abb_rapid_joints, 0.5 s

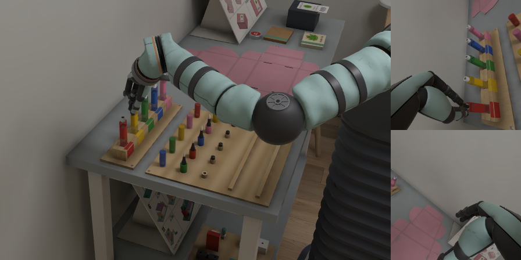R joints 116 76 -70 123 -123 106 -139, 419 -157 423, 0 0 -100, 100 0 0, 81, tips 13 -10 103, 18 89 104, 3 90 105. L joints 42 65 -28 84 89 -66 -4, 585 393 142, 14 21 -97, -81 58 0, 1, tips 12 -28 105, 13 -46 106, 6 -36 58. Torso joints 272. Base. Camera -19 1213 765, 39 -73 -56, -87 -50 5
T_ROB_R: MoveAbsJ [116.1,75.9,-70.0,123.4,-123.1,106.1,-138.8], vmax, fine, tool0;
T_ROB_R: g_MoveTo 80.6;
T_ROB_R: Set_thumb [12.6,-10.3,103.3];
T_ROB_R: Set_index [17.8,89.0,104.3];
T_ROB_R: Set_middle [3.4,89.6,105.3];
T_ROB_L: MoveAbsJ [41.6,64.8,-28.0,84.1,88.8,-66.3,-4.2], vmax, fine, tool0;
T_ROB_L: g_MoveTo 0.9;
T_ROB_L: Set_thumb [12.2,-27.9,105.1];
T_ROB_L: Set_index [13.4,-46.5,106.3];
T_ROB_L: Set_middle [5.6,-36.3,58.2];
Set_torso [271.8];
Set_base [0.0,0.0,0.0];

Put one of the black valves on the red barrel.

T_ROB_R: MoveAbsJ [116.1,75.9,-70.0,123.4,-123.0,106.1,-138.8], vmax, fine, tool0;
T_ROB_L: MoveAbsJ [43.5,62.0,-28.6,79.3,87.7,-65.5,-7.1], vmax, fine, tool0;
T_ROB_L: g_MoveTo 0.2;
T_ROB_L: Set_thumb [14.2,-33.8,103.1];
T_ROB_L: Set_index [14.4,-41.5,104.3];
T_ROB_L: Set_middle [5.6,-37.3,57.2];
Set_base [-0.1,-0.1,0.0];
